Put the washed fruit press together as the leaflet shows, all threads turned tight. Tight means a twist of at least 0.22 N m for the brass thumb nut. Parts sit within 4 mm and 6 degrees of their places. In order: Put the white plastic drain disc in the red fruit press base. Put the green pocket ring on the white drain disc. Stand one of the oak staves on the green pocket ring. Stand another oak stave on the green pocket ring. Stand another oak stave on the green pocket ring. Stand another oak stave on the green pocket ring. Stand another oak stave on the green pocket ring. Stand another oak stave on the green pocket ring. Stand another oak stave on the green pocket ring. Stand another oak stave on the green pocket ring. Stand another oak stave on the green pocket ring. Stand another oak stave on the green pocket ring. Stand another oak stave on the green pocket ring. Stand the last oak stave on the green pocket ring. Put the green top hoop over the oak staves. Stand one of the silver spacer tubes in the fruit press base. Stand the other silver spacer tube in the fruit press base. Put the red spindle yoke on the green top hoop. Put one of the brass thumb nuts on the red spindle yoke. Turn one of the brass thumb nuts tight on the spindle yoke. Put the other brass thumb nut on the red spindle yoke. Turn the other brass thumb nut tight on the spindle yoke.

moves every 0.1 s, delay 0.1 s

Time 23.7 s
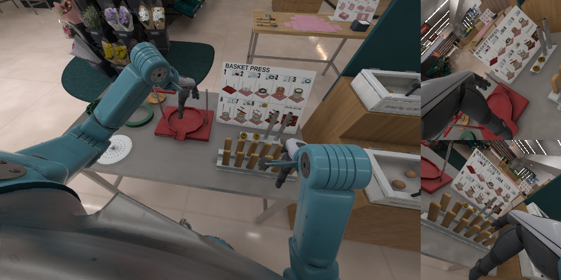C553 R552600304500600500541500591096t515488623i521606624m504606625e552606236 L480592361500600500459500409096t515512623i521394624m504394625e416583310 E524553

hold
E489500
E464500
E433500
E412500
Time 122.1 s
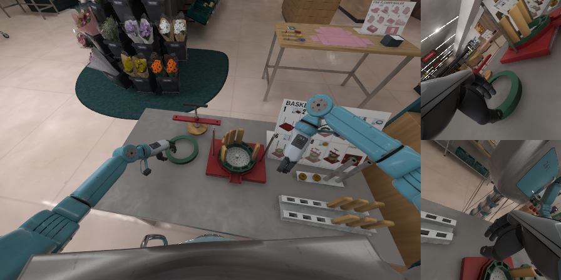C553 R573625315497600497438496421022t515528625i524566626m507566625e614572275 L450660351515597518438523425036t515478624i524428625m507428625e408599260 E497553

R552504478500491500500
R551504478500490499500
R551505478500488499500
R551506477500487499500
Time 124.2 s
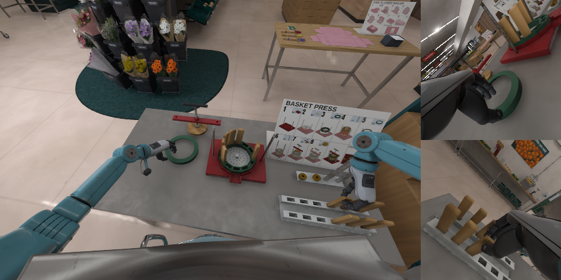C553 R623642293500600496483496401010t515534625i524559626m507560625e627563258 L450660351515597518438523425036t515478624i524428625m507428625e409599260 E497553

R500498500t500501499i500498499m500494500
R500490500t500506498i499496498m499498499
R500479500t501512496i499494498m499497498
R499470500t502518494i498492497m499496497
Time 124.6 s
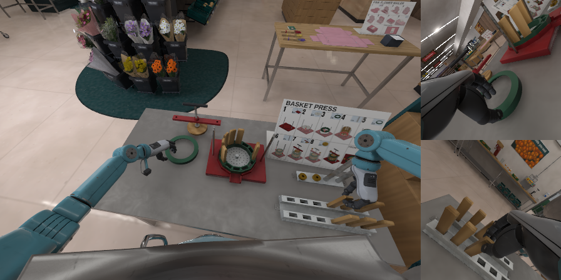C553 R622637293500600497483497401008t515534625i524557626m506558626e628561257 L450660351515597518438523425036t515478624i524428625m507428625e408599260 E497553

R495467502m500494497
R482469507t502517495i498491497m500493497
R468473512500501501500
R459480517500502501500e493507516
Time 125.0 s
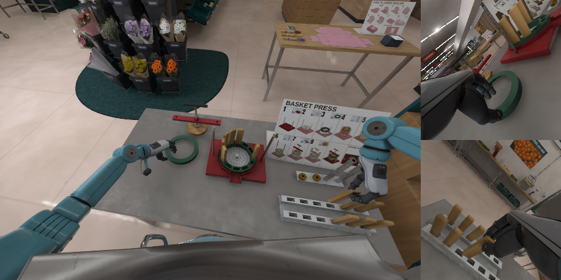C553 R615624296500600497483497402007t515536625i524557626m507559626e630557258 L450660351515597518438523425036t515478624i524428625m507428625e408599260 E497553

R454487518499502501500e490508523
R451491519499502500500e488506527
R451493519500503500500e486503529
R451494519500504500500e484502530
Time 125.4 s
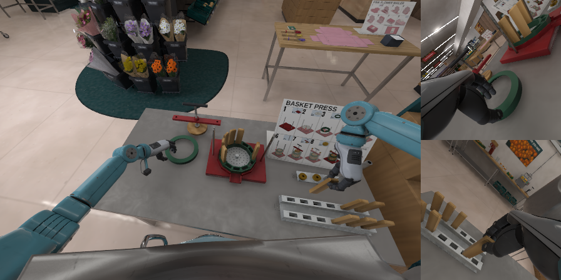C553 R595620303500600497479497402007t515536625i524557626m507559626e625559268 L450660351515597518438523425036t515478624i524428625m507428625e408599259 E497553

R451496519500504501500e482502531
R450498520500504501500e479504531
R451498520500504500500
R451499520500505500500
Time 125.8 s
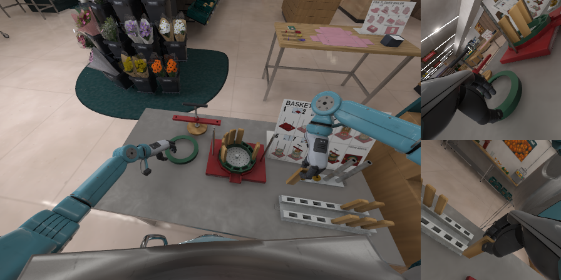C553 R574618312500600496474496404007t515536625i524557626m507559626e616561281 L450660351515597518438523425036t515478624i524428625m507428625e408599260 E497553

R450500519500505501500
R450501520500506501500
R451502520501507500500
R452503521501507500500
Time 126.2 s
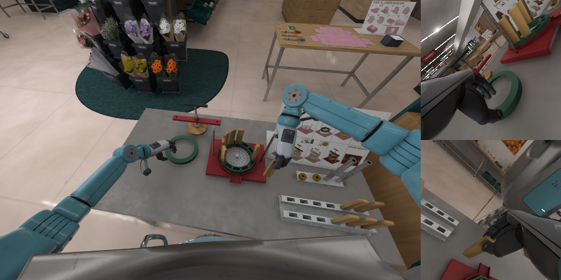C553 R553619320499600496465496406007t515536625i524557626m507559626e602566292 L450660351515597518438523425036t515478624i524428625m507428625e408599260 E497553

R452504521501508500500e464504521
R452505521501510500500e464502519
R453507522501512500500t503516494e463503516
R456510521500514501500e464504512
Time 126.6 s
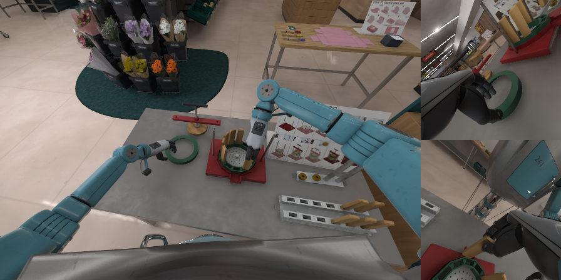C553 R533621329499600497452497412007t515536625i524557626m507559626e586568301 L450660351515597518438523425036t515478624i524428625m507428625e409599260 E497553

R461512519500514501500e468504509
R474512513501512500500
R487510507501509500500
R496506503
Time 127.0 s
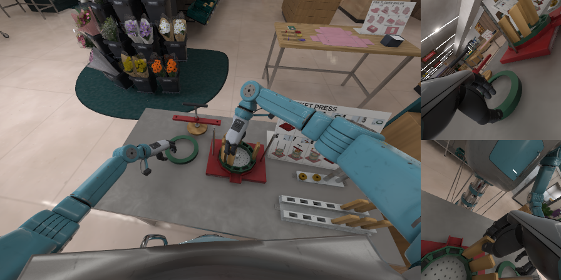C553 R521626335498600497438496422007t515536625i524557626m507559626e576569303 L450659351515597518438523425036t515478624i524428625m507428625e409599259 E497553

hold
hold
hold
hold
R500500499500502500500
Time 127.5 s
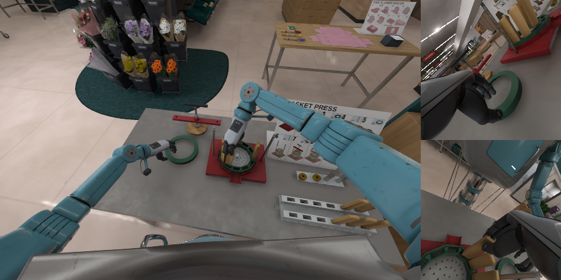C553 R521626335498600497437497422007t515536625i524557626m507559626e576570303 L450659351515597518438523425036t515478624i524428625m507428625e408599260 E497553

R500501498498506501500
R501503498498506501500
R501504499
R500504500499501500500
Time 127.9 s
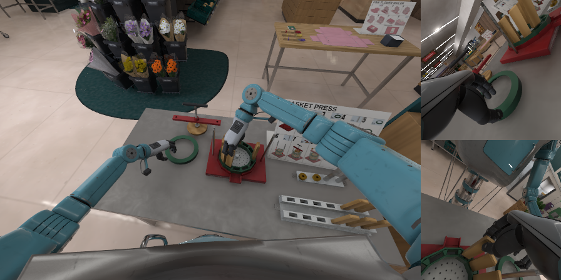C553 R521627335497600496432495427007t515536625i524557626m507559626e577571302 L450659351515597518438523425036t515478624i524428625m507428625e408599260 E497553

R500505500
R500505500
R500506500
R500506500
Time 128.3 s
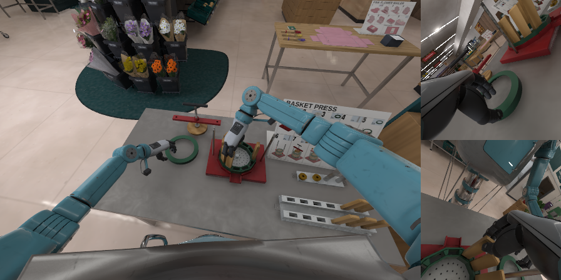C553 R521629335497600495432494427007t515536625i524557626m507559626e576572302 L450659351515597518438523425036t515478624i524428625m507428625e408599260 E497553

R500506500
R500505500
R500505500
R500506500
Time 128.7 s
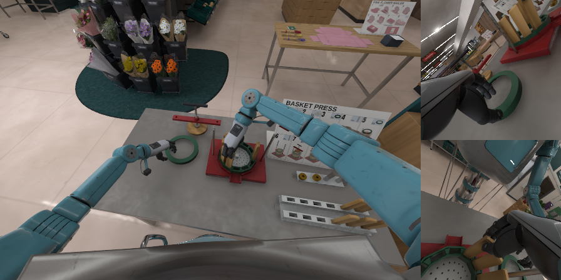C553 R521632335497600495432494427007t515536625i524557626m507559626e576573301 L450659351515597518438523425036t515478624i524428625m507428625e408599260 E497553

R500506500
R500506500
R500506500
R500504500
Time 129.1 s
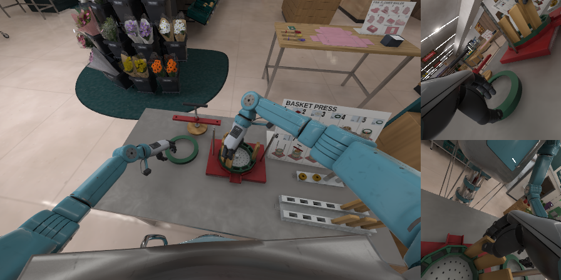C553 R521634335497600495432494427007t515536625i524557626m507559626e574573301 L450659351515597518438523425036t515478624i524428625m507428625e408599260 E497553

Rt504516495i498490496m499492496
R500501500
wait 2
R500500500t502508498i499495499m500496499
R500499500t500501500i500500501m500500501
Rt500499500i500501500m500501500
